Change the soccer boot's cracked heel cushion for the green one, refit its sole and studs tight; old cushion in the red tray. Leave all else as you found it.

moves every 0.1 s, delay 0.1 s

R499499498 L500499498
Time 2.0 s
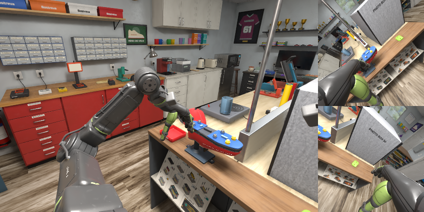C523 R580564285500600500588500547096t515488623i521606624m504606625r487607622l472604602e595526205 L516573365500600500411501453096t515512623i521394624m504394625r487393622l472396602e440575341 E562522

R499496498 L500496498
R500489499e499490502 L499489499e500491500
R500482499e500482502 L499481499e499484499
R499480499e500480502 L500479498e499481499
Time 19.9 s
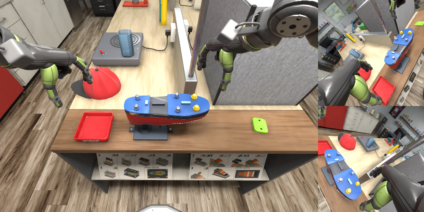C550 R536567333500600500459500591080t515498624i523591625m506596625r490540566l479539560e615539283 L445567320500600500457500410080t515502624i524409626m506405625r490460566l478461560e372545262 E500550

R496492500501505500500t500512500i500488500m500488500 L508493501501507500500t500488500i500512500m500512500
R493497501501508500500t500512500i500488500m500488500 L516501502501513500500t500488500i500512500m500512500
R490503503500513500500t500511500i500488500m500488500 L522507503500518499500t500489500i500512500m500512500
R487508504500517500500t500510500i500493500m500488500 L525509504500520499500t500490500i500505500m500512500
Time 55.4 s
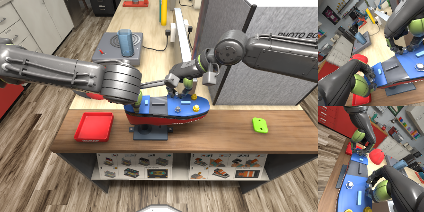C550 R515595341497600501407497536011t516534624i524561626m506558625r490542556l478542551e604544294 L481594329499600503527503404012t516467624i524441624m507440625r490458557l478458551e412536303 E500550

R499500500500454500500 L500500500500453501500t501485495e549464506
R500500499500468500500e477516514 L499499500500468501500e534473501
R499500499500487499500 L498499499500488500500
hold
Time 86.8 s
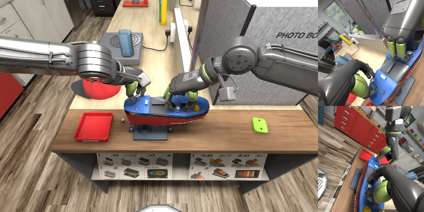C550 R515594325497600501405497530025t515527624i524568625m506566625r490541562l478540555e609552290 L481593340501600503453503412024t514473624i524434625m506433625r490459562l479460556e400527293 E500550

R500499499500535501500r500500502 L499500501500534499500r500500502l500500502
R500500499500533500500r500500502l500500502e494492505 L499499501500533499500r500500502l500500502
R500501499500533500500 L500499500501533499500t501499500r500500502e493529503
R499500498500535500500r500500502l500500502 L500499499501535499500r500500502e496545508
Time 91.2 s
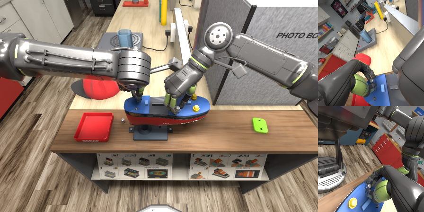C550 R515595326496600498414496449010t515533624i524560626m506556625r490543556l478542551e595559300 L481594340499600504535504406010t515467624i524442625m506441624r490457555l478458551e415536304 E500550

R501500498500507499500t500499500i500501500m500501500 L499499499499508500500t500501500i500499500m500499500
R501498498500515499500t500497500i500503500m500503500 L499498499500515500500t500503500i500497500m500497500
R501497498500530499500t501495500i500505500m500505500 L499497499500529500500t500504500i500496500m500495500e474501487
R502497498500545499500t501494500i499507499m500509500r500498504l501498503e529486480 L499497498500544500500
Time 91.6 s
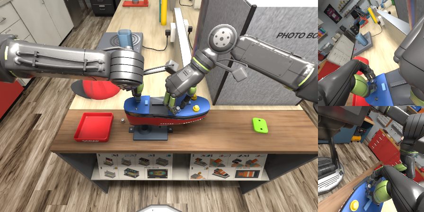C550 R515595326496600498409496459014t514531624i525562626m506558625r490543556l478542551e598559298 L481594340500600504524504403014t515470624i524440625m506440624r490457555l478458551e412537302 E500550

R501497498501548500500t501496500i499504499r500499504l500499503 L498496498500548500500m500498500
R500497497501544501500t500500501i500501500m500504501r500498507l501498505 L498497498500545499500i500498500m500499500r500501502l500501501e468503478
R500498498500542501500t500501500i500499500l500499503 L498498499500542499500t500501500i500498500m500499500r500502506l501502505
R500499499500540501500t500501500r500500504e504484496 L499499500500539499500i500498500m501498501r500501504l500502504e485502488
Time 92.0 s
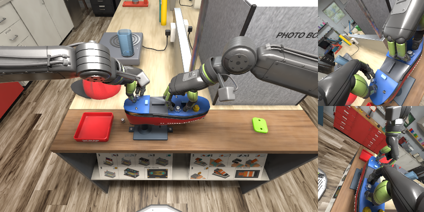C550 R515594326497600501405497531025t515527624i524567625m506567625r490541562l479540555e609553291 L480593340501600503453503412021t515472624i524436625m506436624r490458557l478458551e397538294 E500550

R500500499500538500500r500500502l500500502 L499500501500537499500r500501507l501502505
R500499499500536500500r500500502 L500499501500536499500r500501505l501501504
R499500498500537500500r500500502 L500500499501537499500i500499500r500501505l501501504e501522504
R499500498500539500500l500500502 L500500499501539499500r500500502l500500502e506536509
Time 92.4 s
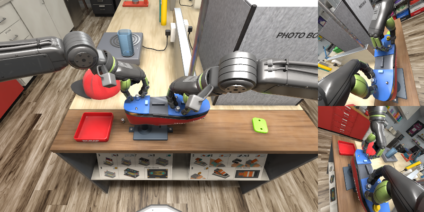C550 R515595325498600502431497572024t515527624i524566625m506566626r490540565l478540557e609549290 L480593340502600501417503444023t515473624i524435625m507434625r490459564l479461557e392540290 E500550

R499500498500540500500r500500501 L499500499500540499500r500500501l500500501e514541513
R499501499500544500500 L499500499500544500500e524534518
R499501498500551500500l501499501 L500501499501551500500
R499500498500544500500e454489523 L501500499501544499500
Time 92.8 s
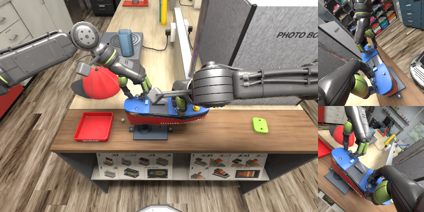C550 R515595325499600503494496600024t515527624i524566625m506566626r490540566l478540559e597548299 L480594340503600499401503511024t515473624i524434625m507434625r490460566l479461559e398555296 E500550

R500500498500523499500 L501499499500524499500
R501499498500508499500m500501500e491491504 L501499498500508501500
hold
hold
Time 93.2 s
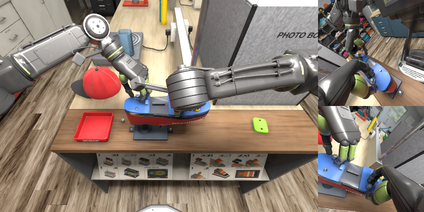C550 R515596325501600504525496597024t515527624i524566625m506566625r490540566l479539560e585545305 L480594340504600498409504542024t515473624i524434625m507434625r490460566l479461559e407558301 E500550

hold
hold
L500498499
hold
L500498499
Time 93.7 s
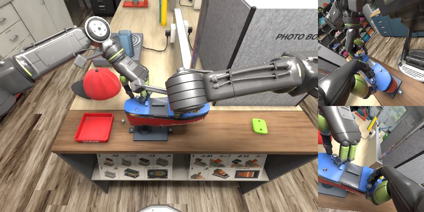C550 R515597325501600504525496597024t515527624i524566625m506566625r490540566l479539560e585545305 L480595340503600498409504542024t515473624i524434625m507434625r490460566l479461559e407557301 E500550

L500498499
hold
hold
R501499499500499500500t500504500i500496500m500495500 L500499499500499500500t500495500i500503500m500505500
Re502494499
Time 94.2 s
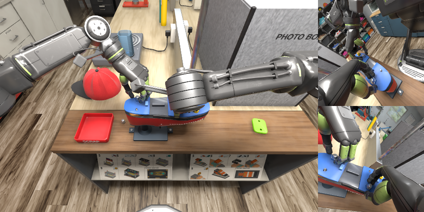C550 R515596325501600504525496597024t515527624i524566625m506566625r490540566l479539560e585545306 L480595340503600498409504542024t515473624i524434625m507434625r490460566l479461559e407557301 E500550

R501499499500498500500t500504500i500495500m500495500e502489498 L500500498500498500500t500495500i500504500m500505500
Rt500504500i500495500m500495500e502488498 Lt500496500i500504501m500501500
R501499499500498500500t500504500i500495500m500495500 L500500498500498500500t500496500
R501498499500496500500t501500500i500499500m500499500 L500499499500496500500t500501500i500505500
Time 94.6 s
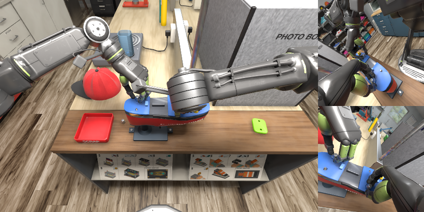C550 R515597325501600504523496597016t515531624i524562625m506561625r490540566l479539560e585541305 L480595340503600498408504540015t515468624i524437625m507438626r490460566l479461559e406558301 E500550

R500499498500493500500t501506498i499496498m500497498r500500499l500500499 L500499499500493500500i500505500
R500499498500487500500t501513495i498494497m499495496r500500497l500500497e512508495 L500499498501487500500t501492498i499504499m500504499
R501499499500472500500t501517494i498491497m499492496l501500497 L500500498501472501500t501486496i498506497m499507497r500500497l501500498
R501499500500457500500t501515495r500500497 L500500499500457501500e470489480
